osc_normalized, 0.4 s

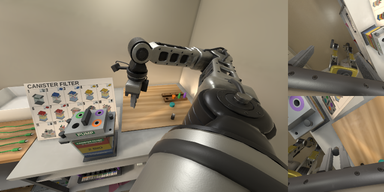R 308 -294 231, 14 6 -99, 46 -89 1, 17. L 362 178 417, 0 0 -100, 0 -100 0, 110. Base. Head -54 38. Camera 91 -70 505, 46 -64 -61, -81 -59 0

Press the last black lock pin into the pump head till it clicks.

[0.045, 0.607, 0.004, 0.007, -0.001, 0.412, 0.84, 0.000, 0.000, 0.000, 0.000, 0.000, 0.000, -1.00, 0.000, 0.000, 0.000, 0.000, 0.000]
